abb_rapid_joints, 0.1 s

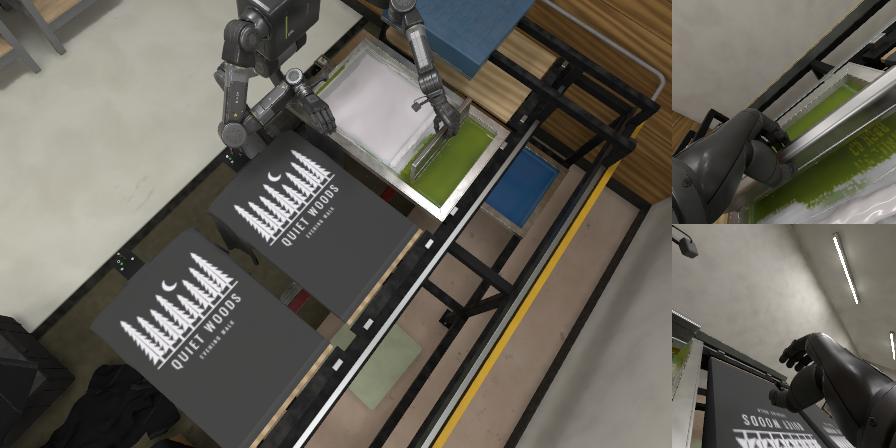R joints 28 45 -63 143 -50 -100 72, 409 -221 178, 76 -30 -57, 53 -20 82, 44, tips 15 17 124, 21 77 125, 4 76 126, -13 77 121, -28 79 109. L joints 93 11 -105 48 65 -43 50, 734 81 127, 19 0 -98, -98 7 -19, 21, tips 15 -22 124, 21 -58 125, 4 -58 124, -13 -56 121, -28 -55 109. Torso joints 319. Base. Camera 849 -946 1568, -13 31 -94, 78 62 9
T_ROB_R: MoveAbsJ [28.0,44.8,-62.8,143.1,-49.6,-100.3,72.1], vmax, fine, tool0;
T_ROB_R: g_MoveTo 44.4;
T_ROB_R: Set_thumb [14.7,17.0,124.4];
T_ROB_R: Set_index [21.1,76.5,125.5];
T_ROB_R: Set_middle [4.0,76.4,125.6];
T_ROB_R: Set_ring [-12.6,77.0,121.3];
T_ROB_R: Set_little [-27.5,78.9,109.5];
T_ROB_L: MoveAbsJ [92.8,10.6,-104.9,47.9,64.9,-43.2,50.3], vmax, fine, tool0;
T_ROB_L: g_MoveTo 21.3;
T_ROB_L: Set_thumb [15.0,-21.6,124.3];
T_ROB_L: Set_index [21.2,-58.1,125.4];
T_ROB_L: Set_middle [3.8,-57.8,124.3];
T_ROB_L: Set_ring [-12.6,-56.1,121.4];
T_ROB_L: Set_little [-27.7,-55.0,109.4];
Set_torso [319.2];
Set_base [0.0,0.0,0.0];

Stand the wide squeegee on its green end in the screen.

T_ROB_R: g_MoveTo 44.6;
T_ROB_R: Set_thumb [14.6,16.9,123.8];
T_ROB_R: Set_index [21.1,76.4,125.5];
T_ROB_R: Set_middle [3.7,76.3,125.2];
T_ROB_R: Set_ring [-12.7,77.0,121.2];
T_ROB_R: Set_little [-27.5,79.0,109.5];
T_ROB_L: MoveAbsJ [92.8,11.2,-105.3,49.3,63.0,-42.5,52.6], vmax, fine, tool0;
T_ROB_L: g_MoveTo 5.4;
T_ROB_L: Set_thumb [18.9,-59.4,110.7];
T_ROB_L: Set_index [20.2,-39.1,116.4];
T_ROB_L: Set_middle [4.9,-50.7,121.0];
T_ROB_L: Set_ring [-11.6,-51.1,119.4];
T_ROB_L: Set_little [-27.7,-55.6,109.4];
Set_base [0.2,0.0,0.0];
